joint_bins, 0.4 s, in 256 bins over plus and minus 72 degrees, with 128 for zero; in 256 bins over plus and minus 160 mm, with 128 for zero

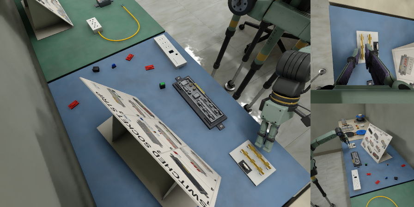R joints -120 87 73 107 112 89 -88, 450 554 69, 19 47 -86, 94 18 30, 15. Torso joints 582. Base. Camera 825 627 632, -14 -49 -86, -95 31 -2

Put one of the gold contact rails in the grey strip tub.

139 132 128 104 112 138 139 32 128 128 128 128
